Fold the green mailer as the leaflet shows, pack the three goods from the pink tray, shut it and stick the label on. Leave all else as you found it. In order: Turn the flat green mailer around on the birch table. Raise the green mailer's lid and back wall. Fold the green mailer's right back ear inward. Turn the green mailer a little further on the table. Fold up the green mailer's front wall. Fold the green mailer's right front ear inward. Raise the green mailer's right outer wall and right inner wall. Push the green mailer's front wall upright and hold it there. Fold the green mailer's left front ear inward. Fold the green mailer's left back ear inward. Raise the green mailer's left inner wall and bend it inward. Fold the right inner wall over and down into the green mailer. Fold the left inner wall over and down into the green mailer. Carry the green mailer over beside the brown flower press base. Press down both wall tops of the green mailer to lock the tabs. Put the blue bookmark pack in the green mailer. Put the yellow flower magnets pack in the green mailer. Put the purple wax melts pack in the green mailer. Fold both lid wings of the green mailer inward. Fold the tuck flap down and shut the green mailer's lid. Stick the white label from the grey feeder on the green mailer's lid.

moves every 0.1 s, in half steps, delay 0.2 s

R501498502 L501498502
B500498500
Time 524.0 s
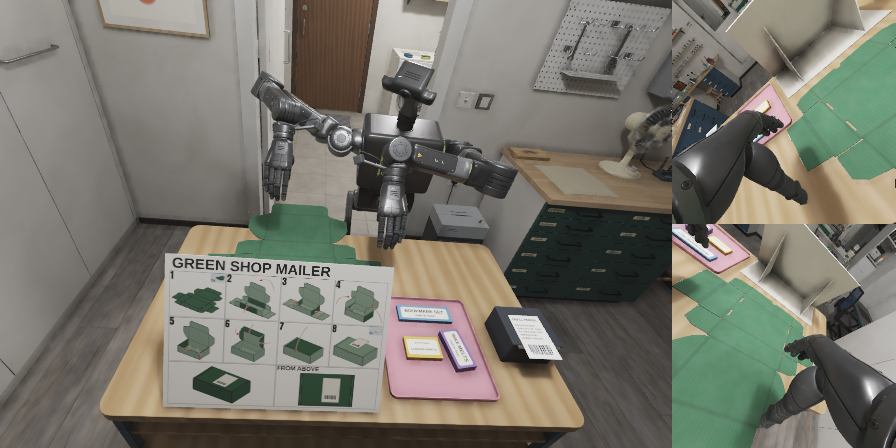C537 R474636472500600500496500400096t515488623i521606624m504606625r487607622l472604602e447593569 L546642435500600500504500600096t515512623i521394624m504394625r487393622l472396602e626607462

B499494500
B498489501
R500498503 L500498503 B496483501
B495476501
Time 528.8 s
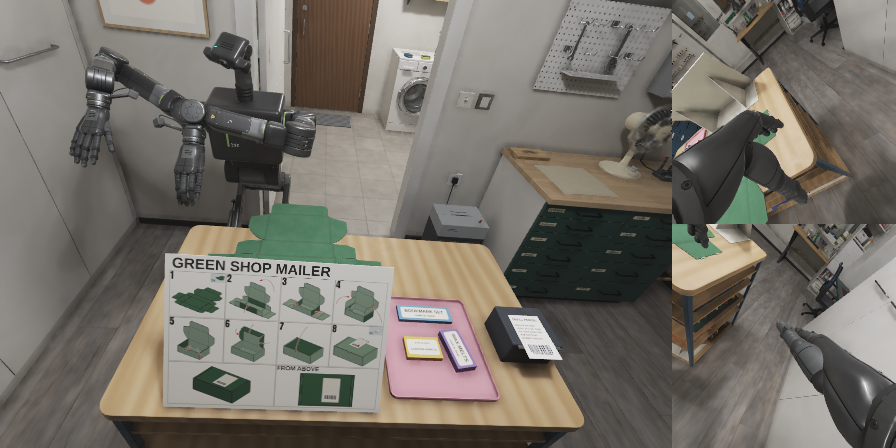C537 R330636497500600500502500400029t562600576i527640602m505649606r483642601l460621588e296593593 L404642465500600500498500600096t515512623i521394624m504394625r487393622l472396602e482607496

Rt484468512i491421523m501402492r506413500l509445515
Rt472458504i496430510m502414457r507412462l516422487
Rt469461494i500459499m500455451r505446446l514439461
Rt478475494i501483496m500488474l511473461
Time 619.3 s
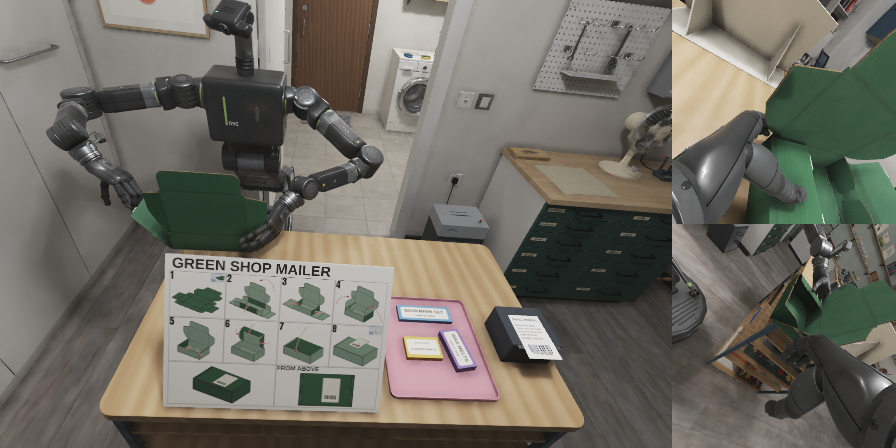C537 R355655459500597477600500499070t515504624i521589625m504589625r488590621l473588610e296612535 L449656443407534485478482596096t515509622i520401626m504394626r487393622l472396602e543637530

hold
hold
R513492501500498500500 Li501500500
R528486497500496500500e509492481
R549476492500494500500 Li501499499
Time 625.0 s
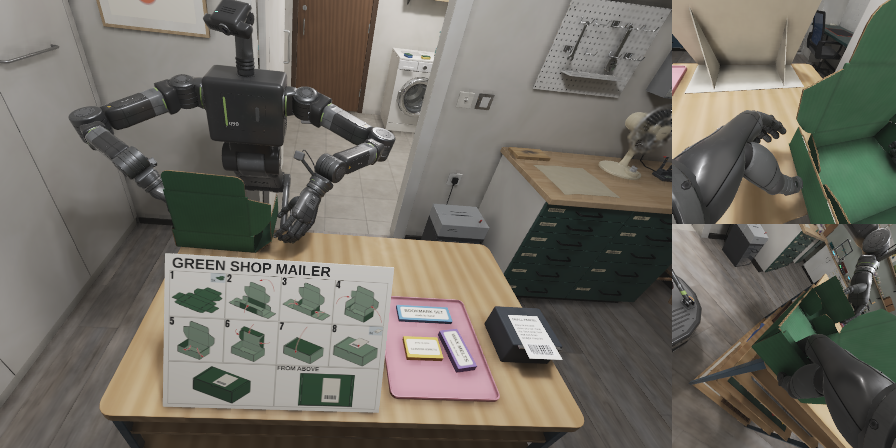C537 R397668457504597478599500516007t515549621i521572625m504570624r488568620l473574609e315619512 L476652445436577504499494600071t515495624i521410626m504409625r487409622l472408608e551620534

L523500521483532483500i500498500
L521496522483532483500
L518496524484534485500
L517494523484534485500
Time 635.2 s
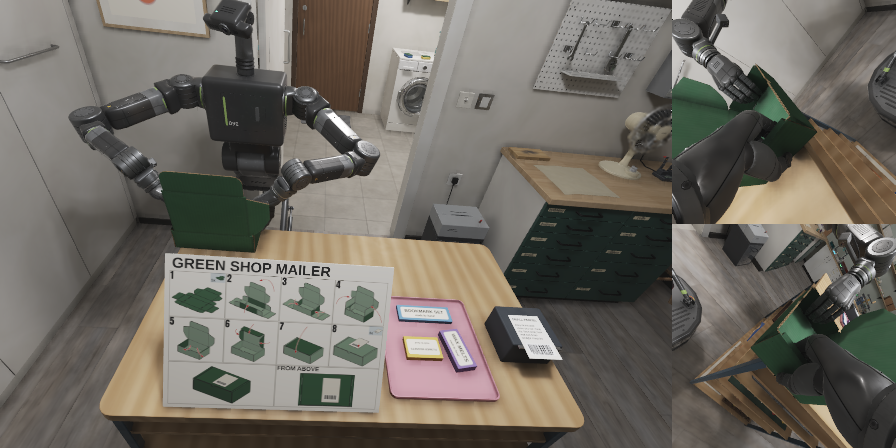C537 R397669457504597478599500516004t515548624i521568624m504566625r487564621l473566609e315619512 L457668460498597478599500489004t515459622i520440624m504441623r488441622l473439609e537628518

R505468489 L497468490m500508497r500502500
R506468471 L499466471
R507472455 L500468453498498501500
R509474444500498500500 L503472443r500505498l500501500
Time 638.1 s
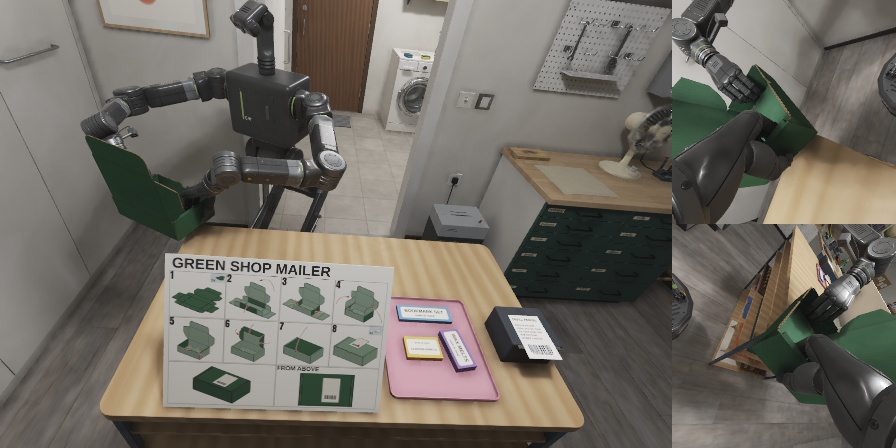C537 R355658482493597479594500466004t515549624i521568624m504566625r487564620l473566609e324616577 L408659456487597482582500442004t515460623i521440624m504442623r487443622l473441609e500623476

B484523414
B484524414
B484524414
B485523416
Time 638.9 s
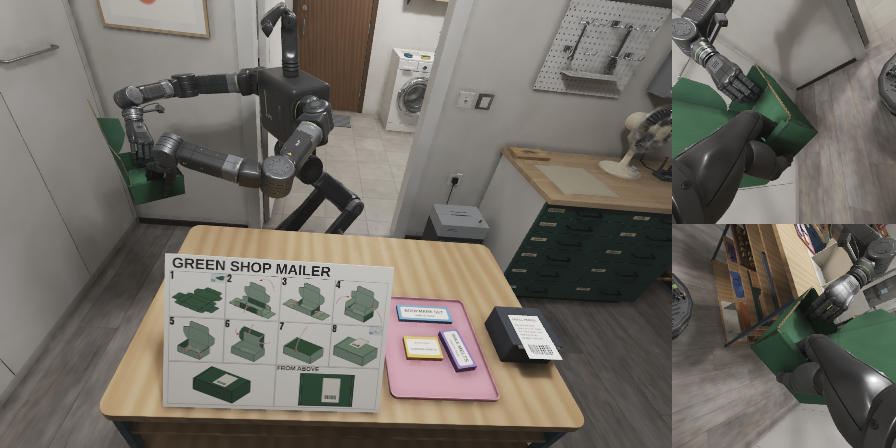C537 R338658538483597485566500425004t515549624i521568624m504566625r487564620l473566609e357616636 L372659490480597490544500410004t515460623i521440624m504442623r487443622l473441609e463623463

Lt502476489m501510494r501503499 B488518434
B489516439
B489515444
B490513452
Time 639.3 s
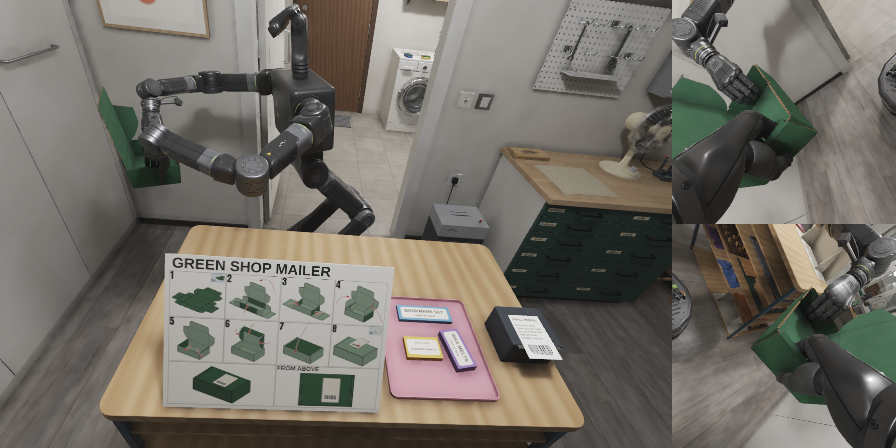C537 R339658562481597489550500413004t515549624i521568624m504566625r487564620l473566609e377616654 L363659507478597494525500403004t515460623i521441624m504442623r488444622l473441609e447623463

Rt501525487r501495498 B492511458
B493510464
B494508471
B496506479
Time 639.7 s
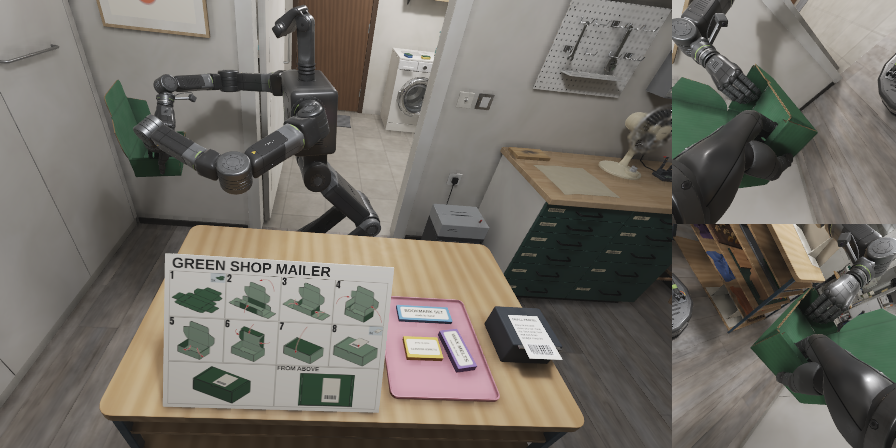C537 R343658578479597492537500407004t515548624i521568624m504566625r488564620l473566609e392616663 L359658521478597497511500401004t515460623i521441624m504442623r488444622l473441609e437623465

B498503487
B499501494
B497501498
B493502499
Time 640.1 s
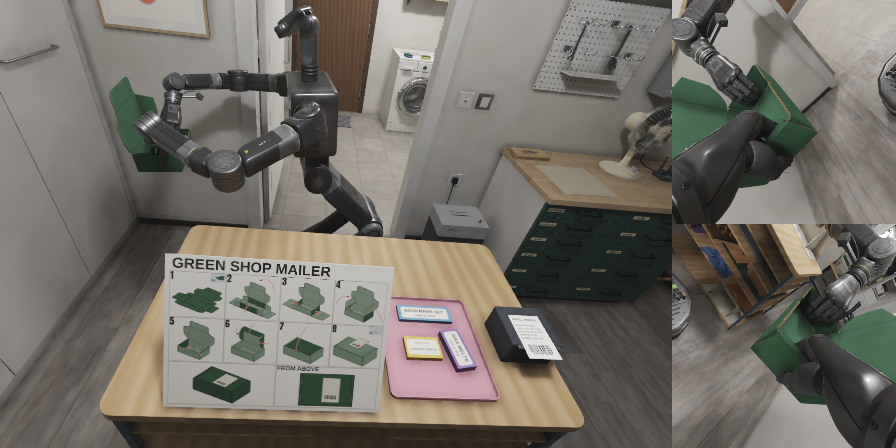C537 R345658584479597493532500405004t515549624i521568624m504566625r488564620l473566609e397616666 L358659526478597499506500400004t515460623i521441624m504442623r488444622l473441609e433623465

B488503498
B482505497
Lt502477489i499514494r500503498 B477506496
B472508495
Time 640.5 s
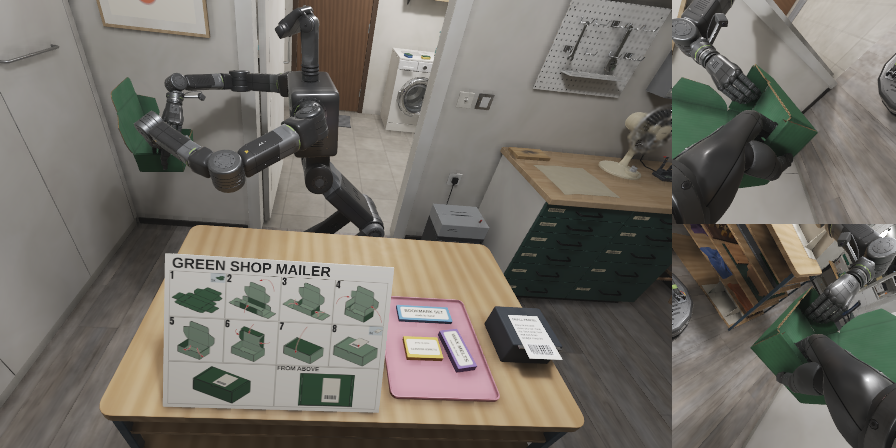C537 R348659585479598493532500405004t515548624i521568624m504566625r488564620l473566609e402616666 L361659526478597499505500400004t515460623i521441624m504442623r488444622l473441609e437623465

B468509494
B462510493
B458511492
B453513492
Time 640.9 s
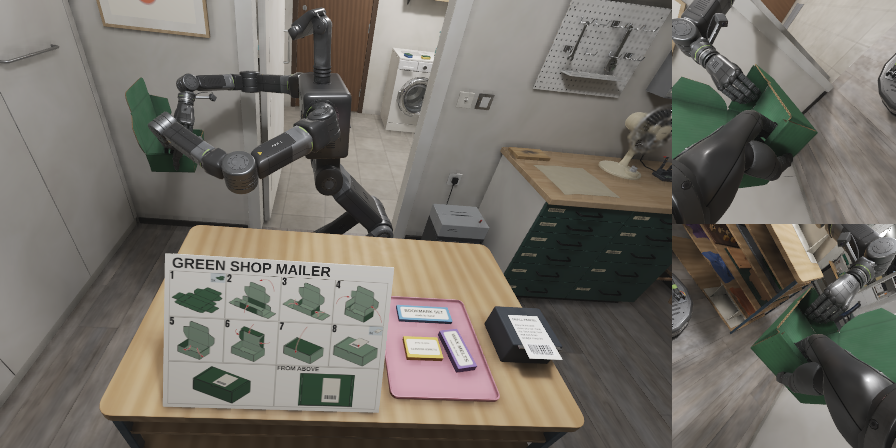C537 R361659586479597493530500405004t515549624i521568624m504566625r488564620l473566609e418616666 L373659527478597499503500400004t515460623i520441624m504442623r488444621l473441609e449623465

B449514491
B445515490
B443516489
B439518489
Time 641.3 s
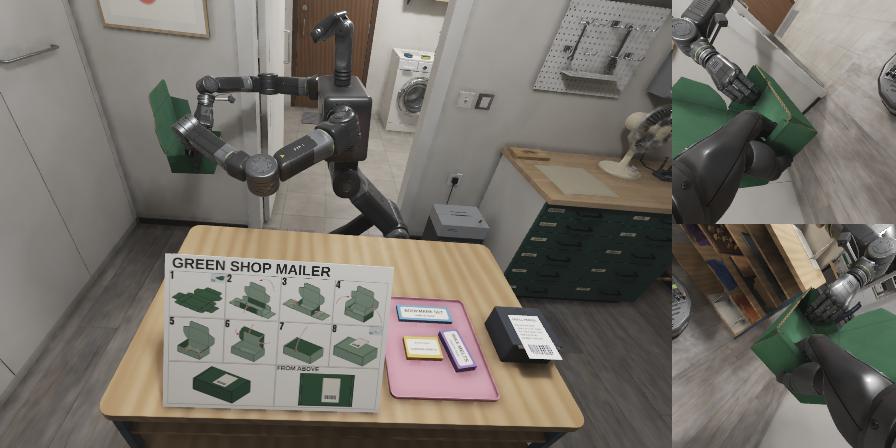C537 R383658587478597494528500404004t515549624i521568624m504566625r488564620l473566609e441616666 L393659528478597500501500400004t515460623i520441624m504442623r488444621l473441609e468623463

B437518488
B434518488
B431519487
Lt502477490i500514495m501511494 B429520487
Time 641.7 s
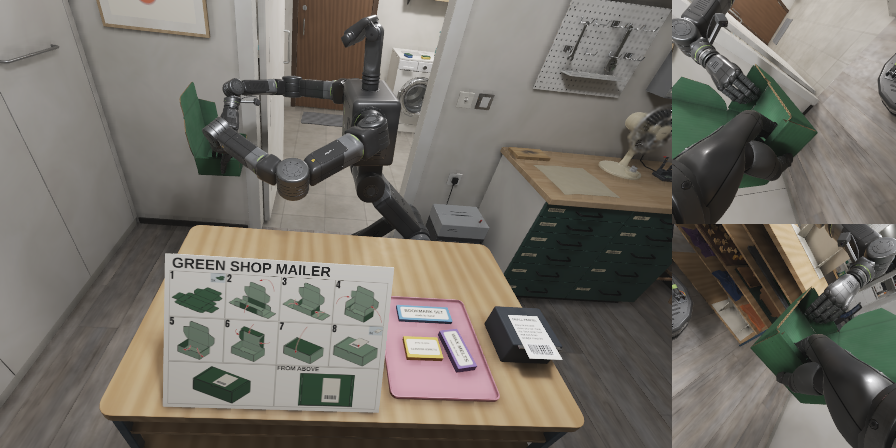C537 R410658587478597494524500403004t515549624i521568624m504566625r488564620l473566609e472616664 L418658528478597500497500400004t515460623i520441624m504442623r488444621l473441609e491623461

B428520487
B427520487
B426521487
B426521486
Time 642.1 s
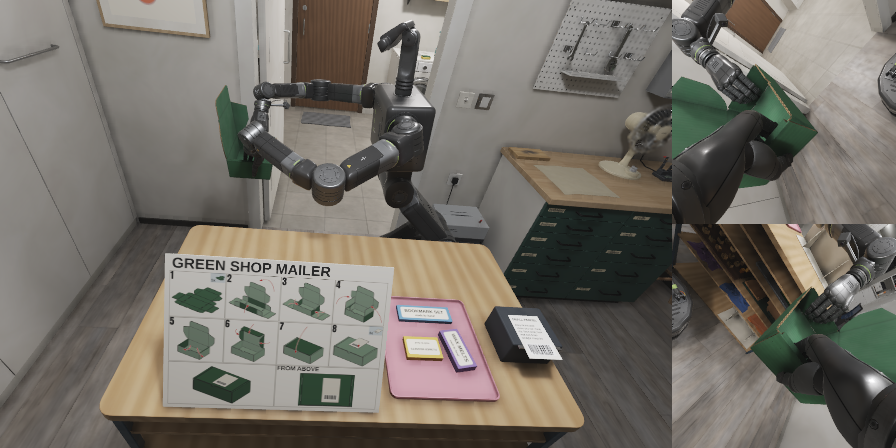C537 R441658587478597495521500402004t515549624i521568624m504566625r488564620l473566609e507616661 L447658527478597501494500400004t515460623i521441624m505443623r488444621l473441609e518623458

B426521486
B426521486
B427520487
B427520487
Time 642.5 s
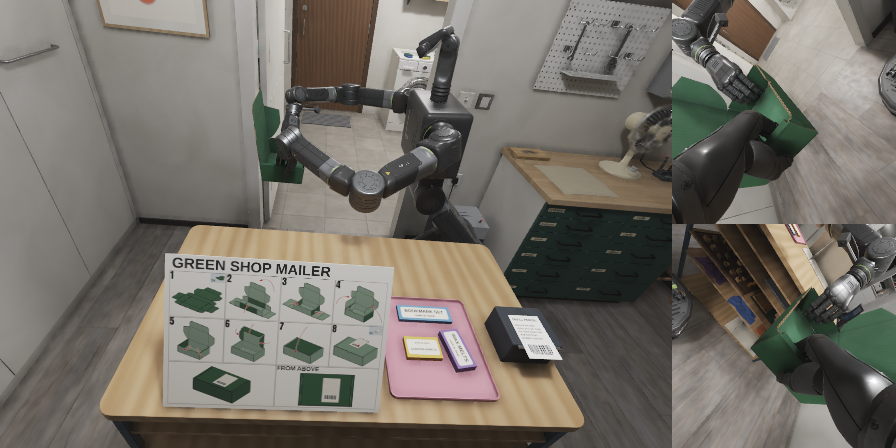C537 R474658585478597496517500401004t515549624i521568624m504566625r488564620l473566609e542616656 L477658525478597502490500401004t515460623i521441624m505443623r488444621l473441609e545623453

B430520487
B433519488
B435518488
B436518488
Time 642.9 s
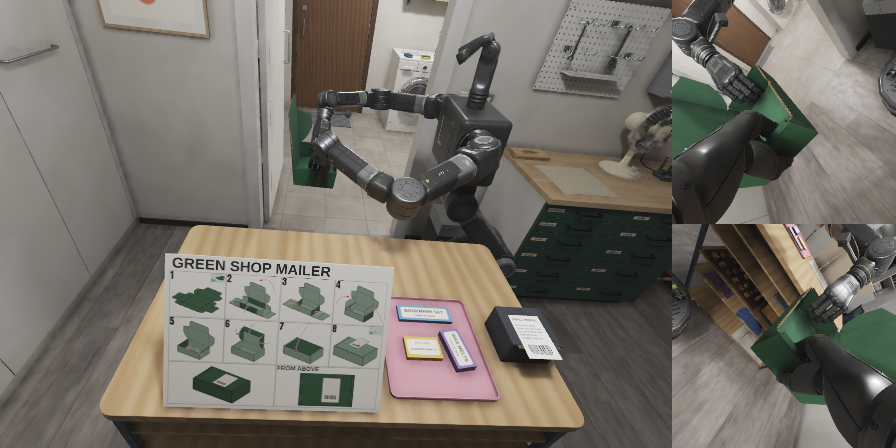C537 R505658582478597497513500401004t515549624i521568624m504566625r488564620l473566609e575616651 L507658522478597503486500401004t515460623i521441624m505443623r488444621l473441609e571623447

B439517489
B443516490
B446515490
B450514491
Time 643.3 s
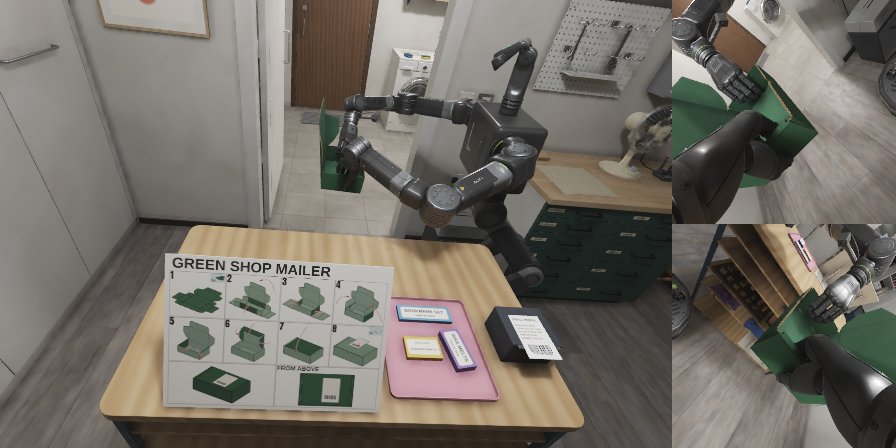C537 R532658578478597498510500400004t515549624i521568624m504566625r488564620l473566609e604616645 L532658518478597504483500401004t515460623i521441624m505443623r488444621l473441609e593623442

B454512492
B459511493
Lm500511493 B464510493
B468509494
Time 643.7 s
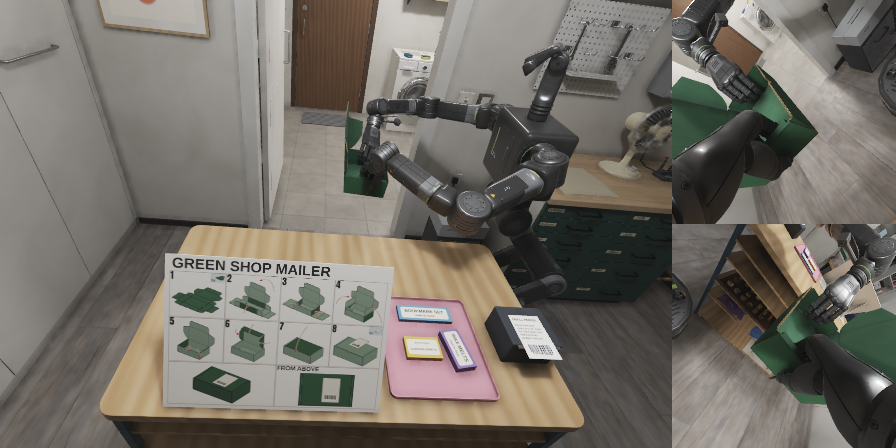C537 R553658574478597498507500400004t515549624i521568624m504566625r488564620l473566609e626616639 L551658515478597504480500402004t515460623i521441624m505443623r488444621l473441609e610623437

B474507495
B479506496
B484504497
B489503498
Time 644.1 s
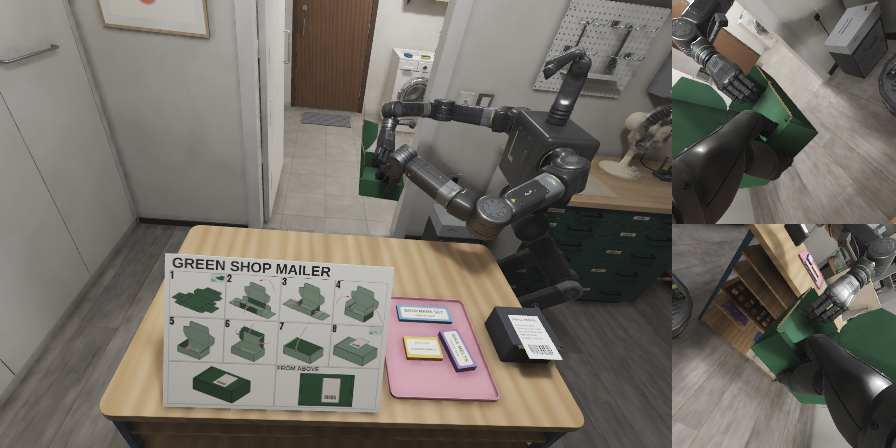C537 R567658572477597499506500400004t515549624i521568624m504566625r488564620l473566609e639616636 L563658513478597505479500402004t515461623i521441624m505443623r488444621l473441609e620623434

B494501499
B497502499
B496507499
B493514497
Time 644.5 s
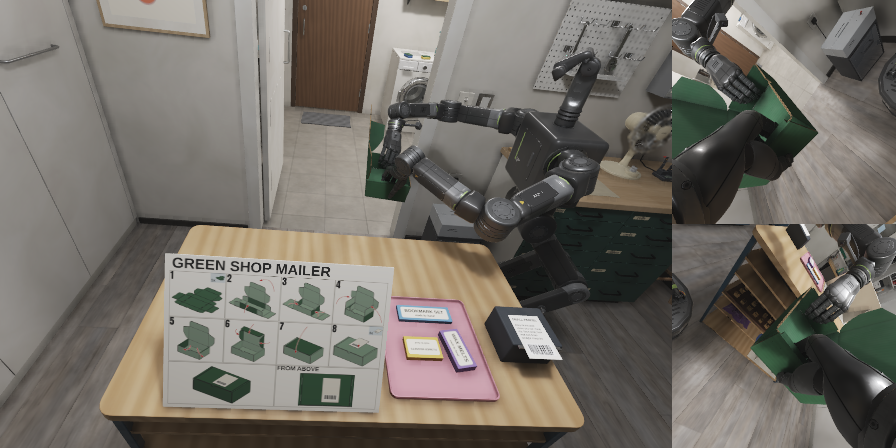C537 R571658571478597499505500400004t515549624i521568624m504566625r488564620l473566609e643616635 L567658512478597505478500402004t515461623i521441624m505443623r488444621l473441609e623623433

B488522496
B484529494
B480535493
B476541492
